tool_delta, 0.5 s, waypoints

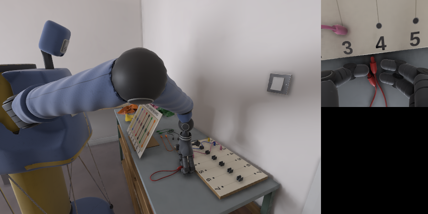R 124 564 690, 0 100 0, 20 0 -98, 22, tips 0 -23 158, 15 22 160, -15 22 160. Base. Camera 566, 0 29 96, 100 1 0

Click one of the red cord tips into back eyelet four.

R500502500500500492501t500500500i500500500m500500500 B500500500
